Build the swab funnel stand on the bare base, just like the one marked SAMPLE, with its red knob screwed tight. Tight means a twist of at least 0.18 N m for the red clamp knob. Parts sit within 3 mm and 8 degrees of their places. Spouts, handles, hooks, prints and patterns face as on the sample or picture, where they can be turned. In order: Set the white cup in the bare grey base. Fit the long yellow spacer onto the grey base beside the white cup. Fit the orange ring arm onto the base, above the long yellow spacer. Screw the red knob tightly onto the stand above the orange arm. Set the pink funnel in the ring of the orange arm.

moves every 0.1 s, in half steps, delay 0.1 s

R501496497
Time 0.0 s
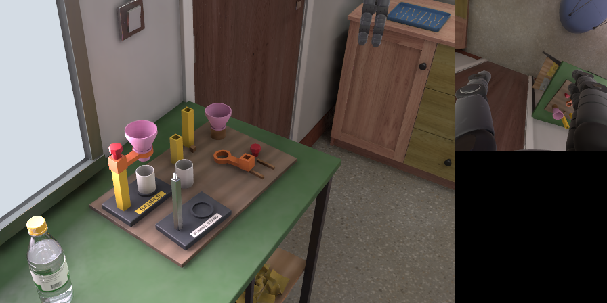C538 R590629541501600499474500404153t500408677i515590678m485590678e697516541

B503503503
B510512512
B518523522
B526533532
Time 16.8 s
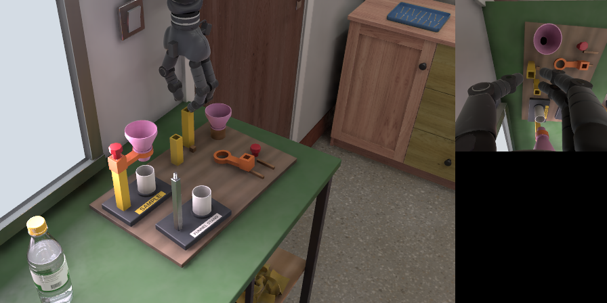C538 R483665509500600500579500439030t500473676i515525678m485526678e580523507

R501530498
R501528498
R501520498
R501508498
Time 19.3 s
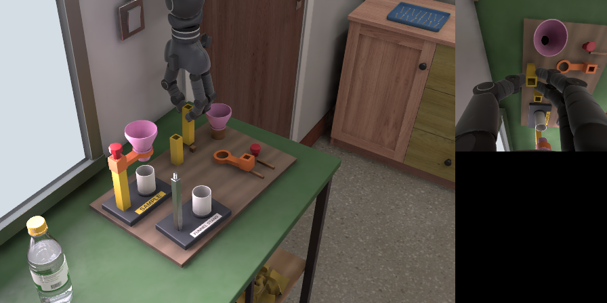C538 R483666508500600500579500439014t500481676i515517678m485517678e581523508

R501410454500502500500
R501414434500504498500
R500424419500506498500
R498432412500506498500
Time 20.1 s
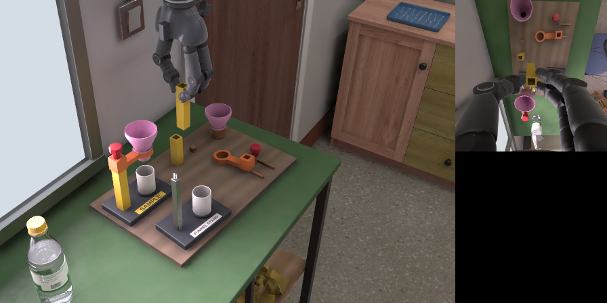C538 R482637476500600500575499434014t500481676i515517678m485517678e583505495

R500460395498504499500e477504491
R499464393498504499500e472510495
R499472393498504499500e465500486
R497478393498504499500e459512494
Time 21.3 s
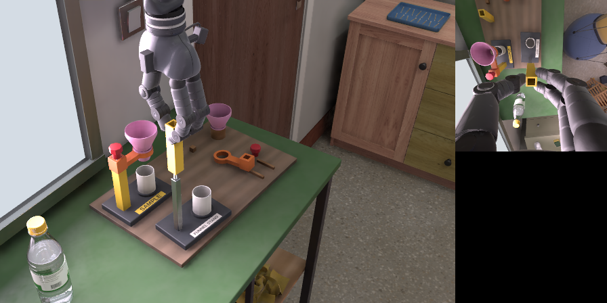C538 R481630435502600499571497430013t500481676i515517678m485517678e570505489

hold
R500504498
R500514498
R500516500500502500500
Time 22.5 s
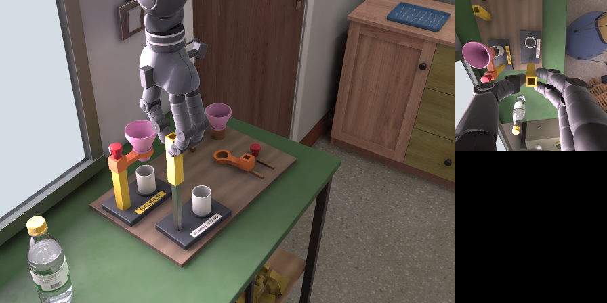C538 R481637435502600498571497429013t500481676i515517678m485517678e567508490

hold
R501508498
R501522498
R502540500
R504556499
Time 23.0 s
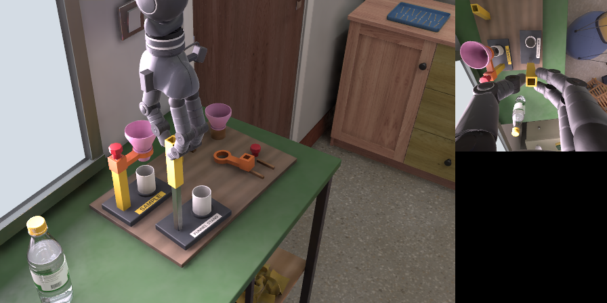C538 R481642435502600498571497429013t500481676i515517678m485517678e564510491

R501564498
R501566498
R503564497e471542514
R501562498
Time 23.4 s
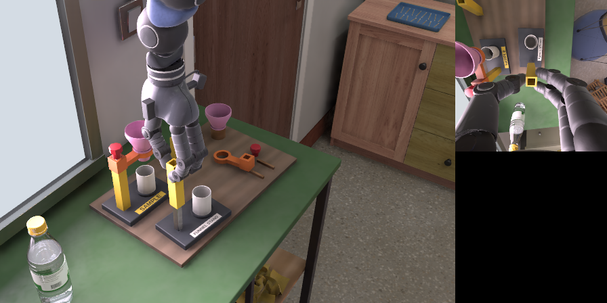C538 R481657435503600499570497429013t500481676i515517678m485517678e558517492

R501552498
R501540498
R501526498
R501514498t500513495i500488496m500489496
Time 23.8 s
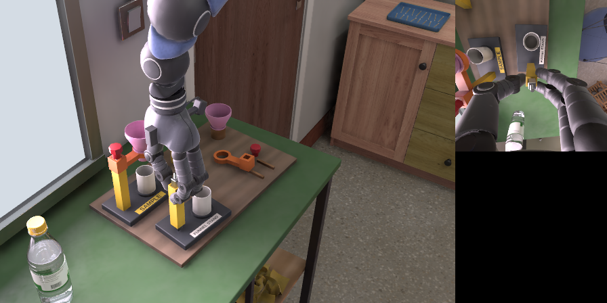C538 R481667435502600498570497429013t500481676i515517678m485517678e553522493

R501504498t500504499i500496499m500496499
Rt500499500i500501500m500501500
Rt500498500i500502500m500502500
Rt500497500i500503500m500503500
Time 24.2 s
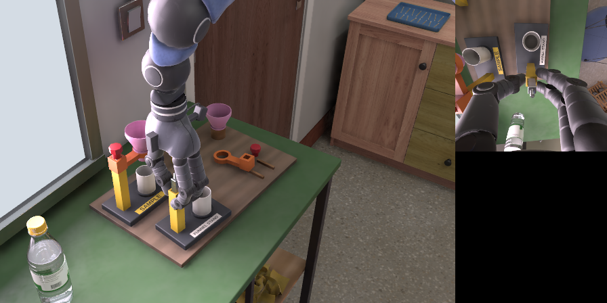C538 R481668435502600498571497429017t500479676i515518678m485518678e553523493

Rt500496500i500504500m500504500
Rt500494500i500507500m500507500
Rt500496500i500505500
hold
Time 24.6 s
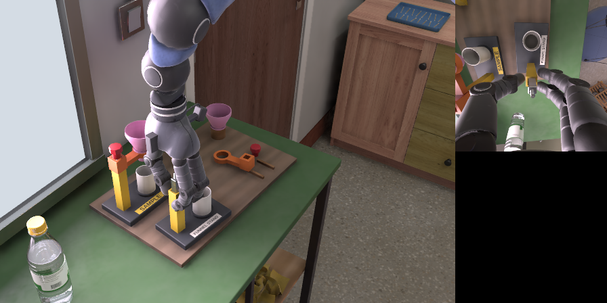C538 R481669435502600498571497429027t500474676i515524678m485523678e553523493

hold
hold
hold
R501488498t500498500i500502500m500501500
R504478499
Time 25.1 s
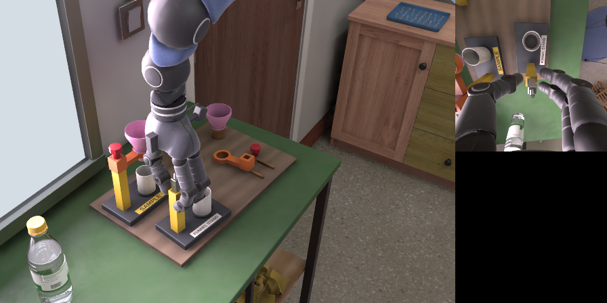C538 R481668435502600498570497429031t500473676i515526678m485526678e553522493

R514474505m500501500
R528472513500498500500
R547468529500496500500
R561464544500496498500
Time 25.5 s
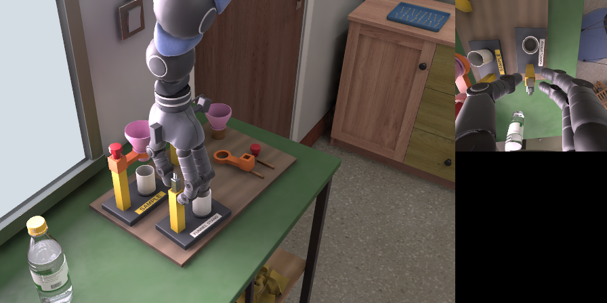C538 R487662439502600498572497430034t500471676i515527678m485527678e562520497

R568464557500494498500
R571468566500492498500e596522560
R567472574500492498500
R562480579499492496500
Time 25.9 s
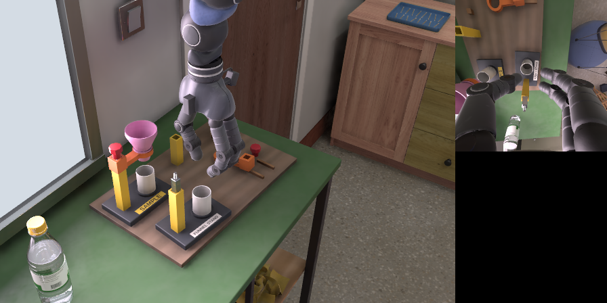C538 R500656451502600497575496434034t500471676i515527678m485527678e584524510

R557488585499492496500
R552498588500492498500
R544514590501492498500
R537532588501492498500e547528521
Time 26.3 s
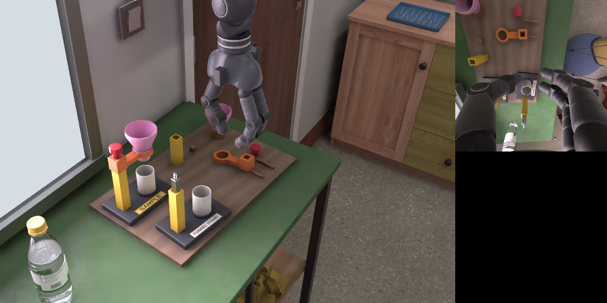C538 R511655470503600494579494439034t500471676i515527678m485527678e603534520

R528554575501492498500e527512510
R520568561501492498500e509524512
R514576538e494540516
R509574518502496500500
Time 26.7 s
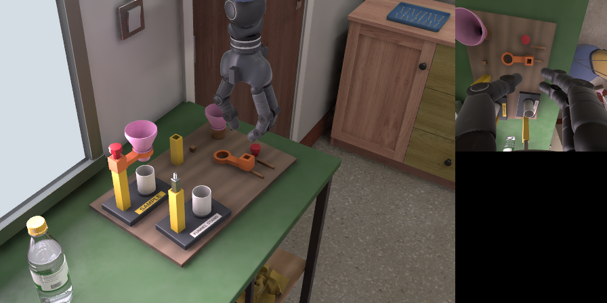C538 R516670486505600494582492444034t500471676i515527678m485527678e607540523

R507556504
R503530497
R503510495
R503500497
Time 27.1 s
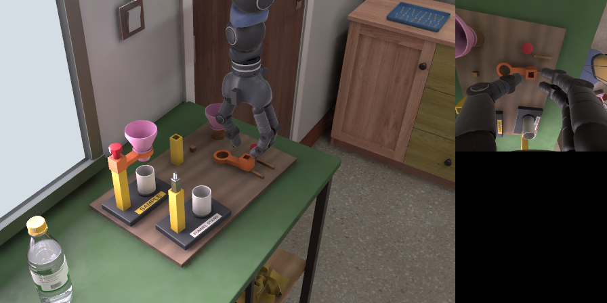C538 R517679487505600494583492445034t500471676i515527678m485527678e605544524

hold
hold
hold
hold
R501504496
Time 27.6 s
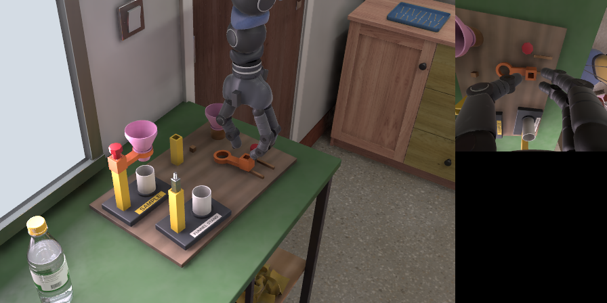C538 R517679487505600494583493444034t500471676i515527678m485527678e605544524

R500512494
R500522494
R501526496
R501522498498500500500
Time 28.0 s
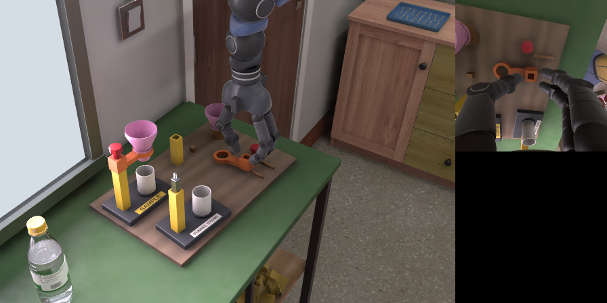C538 R517685486505600494583492444034t500471676i515527678m485527678e602546525

R503514497
R503506497
hold
hold
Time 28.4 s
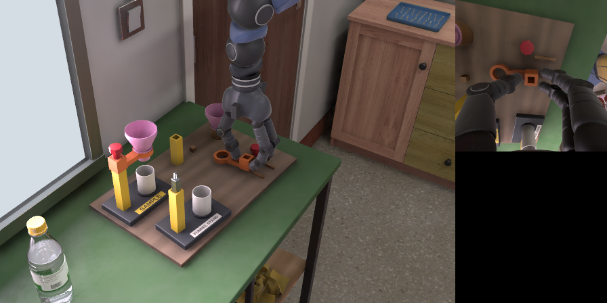C538 R517687486505600494583492445034t500471676i515527678m485527678e602548526

Rt500503500i500495500m500496500
Rt500504500m500495500
Rt500504500i500495500m500495500
Rt500504500i500495500m500495500
Rt500504500i500495500m500495500
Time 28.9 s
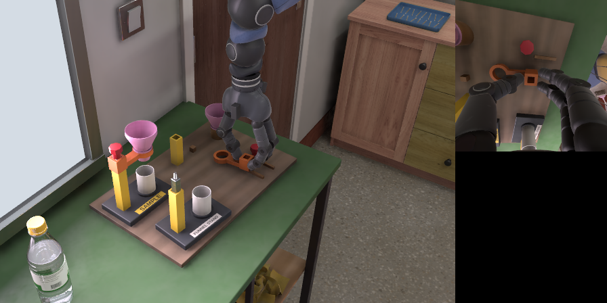C538 R517687486505600494583492445024t500475676i515522678m485522678e602548526

Rt500499500i500494500m500495500
Rt500506498i500495498m500495498
Rt500514495i500491496m500491496
Rt500521492i500487495m500487495
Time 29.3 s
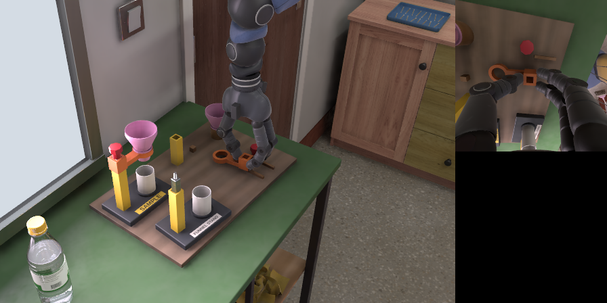C538 R517687486505600494583492445021t500477676i515519678m485519678e602548525

Ri500487495m500487495
Ri500486495m500486495
R501496498
hold
R501494498
R501484498
R501470496502502500500
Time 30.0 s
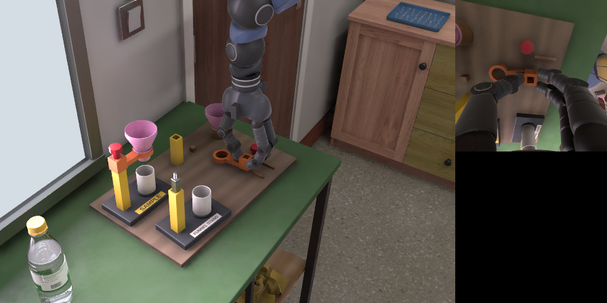C538 R517686486505600494583492445020t500477676i515519678m485519678e603548525

R495452489502512500500
R489442482502520500500
R486444477502528500500
R485452473502534500500
